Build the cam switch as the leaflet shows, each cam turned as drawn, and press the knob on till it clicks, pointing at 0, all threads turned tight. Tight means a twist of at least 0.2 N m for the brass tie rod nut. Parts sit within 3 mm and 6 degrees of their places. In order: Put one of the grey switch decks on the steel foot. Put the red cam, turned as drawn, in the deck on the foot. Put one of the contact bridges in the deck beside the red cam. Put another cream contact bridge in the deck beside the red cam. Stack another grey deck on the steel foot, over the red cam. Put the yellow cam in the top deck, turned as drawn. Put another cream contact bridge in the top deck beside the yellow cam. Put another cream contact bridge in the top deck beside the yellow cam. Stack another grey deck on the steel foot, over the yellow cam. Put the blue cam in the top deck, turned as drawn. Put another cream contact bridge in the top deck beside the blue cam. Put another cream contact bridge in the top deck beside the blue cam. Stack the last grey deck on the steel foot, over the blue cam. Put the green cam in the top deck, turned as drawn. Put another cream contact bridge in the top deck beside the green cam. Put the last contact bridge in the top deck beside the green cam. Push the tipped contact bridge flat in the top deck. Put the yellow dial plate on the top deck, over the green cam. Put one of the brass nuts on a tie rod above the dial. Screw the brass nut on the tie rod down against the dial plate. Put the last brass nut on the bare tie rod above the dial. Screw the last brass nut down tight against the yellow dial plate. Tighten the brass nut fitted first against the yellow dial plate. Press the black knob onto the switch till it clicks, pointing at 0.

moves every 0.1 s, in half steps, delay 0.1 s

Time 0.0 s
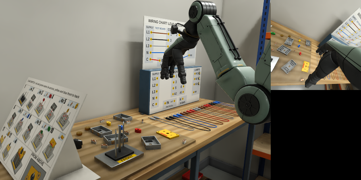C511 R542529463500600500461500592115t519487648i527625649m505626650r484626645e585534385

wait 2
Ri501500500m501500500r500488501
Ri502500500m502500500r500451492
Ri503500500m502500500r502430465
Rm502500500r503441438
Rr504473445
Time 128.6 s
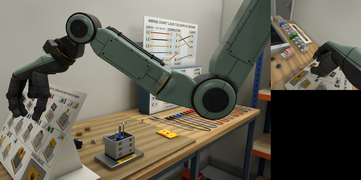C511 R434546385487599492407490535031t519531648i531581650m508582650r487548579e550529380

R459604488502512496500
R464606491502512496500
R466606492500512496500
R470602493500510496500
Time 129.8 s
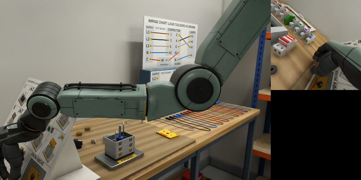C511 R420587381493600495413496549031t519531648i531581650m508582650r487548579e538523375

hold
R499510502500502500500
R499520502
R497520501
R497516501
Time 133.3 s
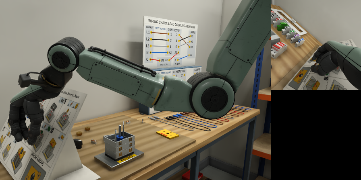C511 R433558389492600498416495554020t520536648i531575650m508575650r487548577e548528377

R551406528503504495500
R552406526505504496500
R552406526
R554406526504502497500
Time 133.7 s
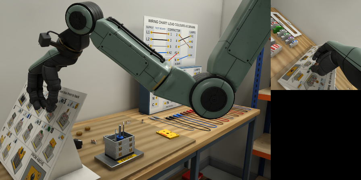C511 R444538396494600500418495557020t520536648i531575650m508575650r487548577e548528379

R558414527505500496500
R569448531504492497500
R580488537503486499500
R580528546500486500500
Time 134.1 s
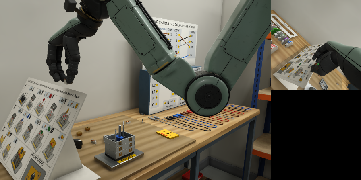C511 R460521403494600502416494554020t520536648i531575650m508575650r487548577e551529382

R575556554498488499500
R569568558496490500500
R563572557493492501500
R559578552494492499500
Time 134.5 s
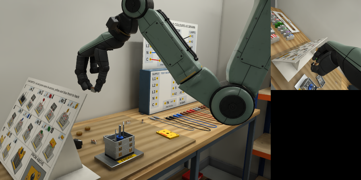C511 R474531413493600500412494547020t520536648i531575650m508575650r487548577e567534384

R552584547496494500500
R540586536497496501500
R527586525497496501500
R513570514
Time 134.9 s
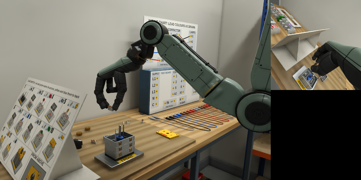C511 R486551424493600495409496542020t520536648i531575650m508575650r487548577e586537380

R504548505
R501524503
hold
hold
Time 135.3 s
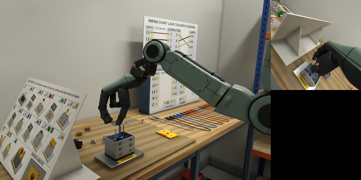C511 R487560425493600495409496541020t520536648i531575650m508575650r487548577e588537379

hold
R503506499497500501500
R504516500496500503500
R504530502498500504500
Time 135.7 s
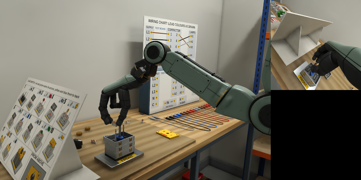C511 R487561425493600494409496542020t520536648i531575650m508575650r487548577e589537378

R502542501
R500544500
R500540500
R498528499
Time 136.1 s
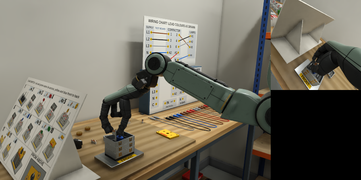C511 R487569425491599493409495542020t520536648i531575650m508575650r487548577e592537377

R499518497
hold
R500502500
hold
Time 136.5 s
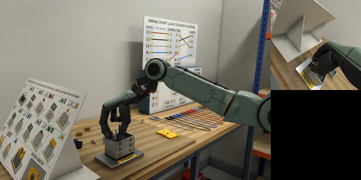C511 R487573425491599493409495542019t520537648i531575650m508576651r487548577e593537376

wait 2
Rt500500501m500499500
Rt500499500m500501500
Ri500501500
Rt500498500i500502500m500501500
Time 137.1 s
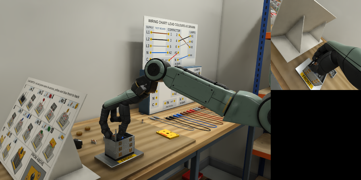C511 R487573425491599493409495542020t520537648i531575650m508577651r487548577e593537376

Rm500501500
Rt500498500
Rt500497500
hold
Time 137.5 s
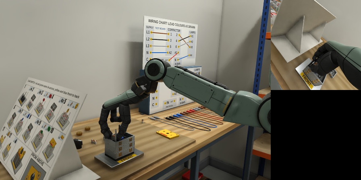C511 R487573425491599493409495542022t520537648i531577650m508578651r487548577e593537376

Rt500497500
Rt500496501m500501500
R500498500
R500484500
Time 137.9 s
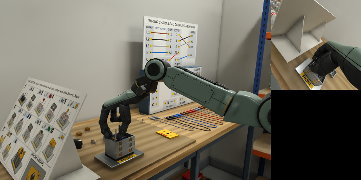C511 R487573425491599493409495542023t519536648i531577650m508578651r487548577e593537376

R502464501
R503442504498502499500t500499500i500501500m500501499r500500501
R502428510497506501500i500502500m500502499r500500502
R503436529495514504500t500498500i500504500m500503499
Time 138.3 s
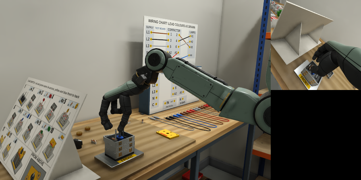C511 R488563425491599493410495543026t519533648i531577650m508579650r487548577e591537377

R506452550495524506500m500502500r500500502
R507474562495530506500
R507494564494532508500
R507510564494534508500
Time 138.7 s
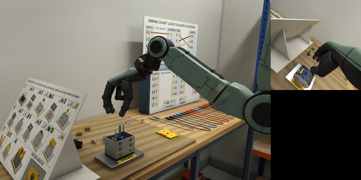C511 R488555436485598491420493559031t519531648i531581650m508581650r487548579e587537380

R509516565495534509500
R509520565497534510500
R509524565497536510500
R509526565499536511500
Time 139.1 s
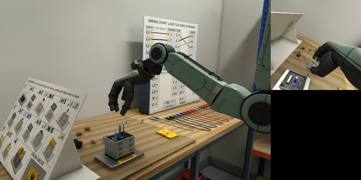C511 R490559452474596492441491580031t519531648i531581650m508581650r487548580e586537381

R509526565499536511500
R507526564499536511500
R507526564501536512500
R507526564503536513500
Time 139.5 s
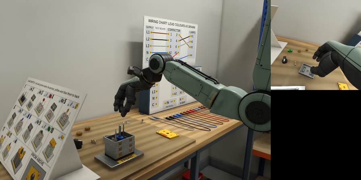C511 R491564465466594497462489592031t519531648i531581650m508581650r487548580e586537382

R507526564503536511500
R507526564502536510500
R508526563503536511500
R506526564503536511500
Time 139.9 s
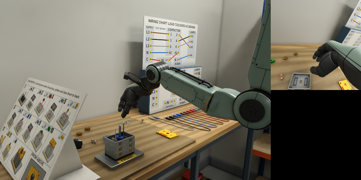C511 R493570482458590510492486599031t519531648i531581650m508581650r487548580e583537386

R507528562503534511500
R507526562506536510500
R507526562506536510500
R504526563506536510500
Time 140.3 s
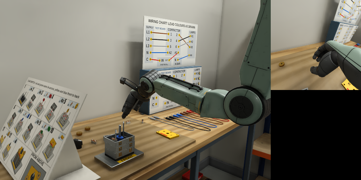C511 R494575495455587522517484597031t519531648i531581650m508581650r487548580e579536390

R505528561505536507500
R503526560507536508500
R503526560507536508500
R502528557507534508500
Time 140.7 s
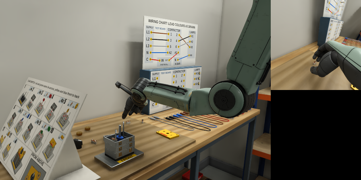C511 R495580509457582537543483589031t519531648i531581650m508581650r487548580e571533397

R503528551508530506500
R502526539505522503500
R501520525504514502500
R501512512502508501500
